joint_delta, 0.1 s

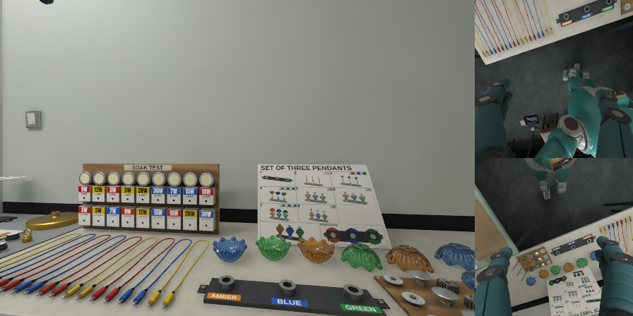R joints 132 39 -62 77 122 -115 -10, 373 -5 489, 0 0 -100, 0 100 0, 126, tips 0 -75 146, 12 74 147, -12 74 147. L joints 17 143 25 89 -33 109 -65, 299 322 520, 0 0 -100, 0 -100 0, 126, tips 0 75 145, 12 -74 147, -12 -74 147. Torso joints 470. Base. Head 27 0. Camera 188 40 293, 89 46 0, 46 -89 0

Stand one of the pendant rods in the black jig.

R501499500500500500501500 L501499500500499501499500 B561501567
